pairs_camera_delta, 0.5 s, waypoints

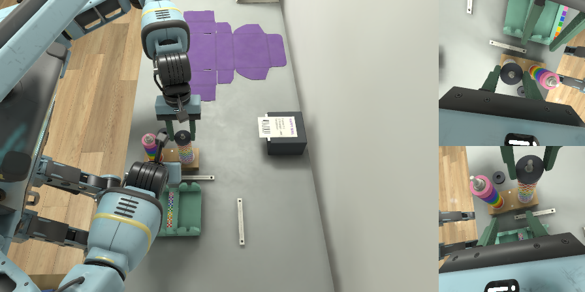R -149 57 863, 0 -7 100, 100 -2 0, 58. L -102 -28 876, 1 72 69, -100 2 0, 47. Base. Camera 882, -1 -52 -85

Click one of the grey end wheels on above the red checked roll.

R: position x=+1 y=+0 z=+0 rotation rx=+0.0 ry=-0.2 rz=+0.4 | L: position x=+1 y=+8 z=+11 rotation rx=+0.2 ry=+0.1 rz=-0.1 grip=-13 | base forward=+0 left=+0 turn_left=+0.0
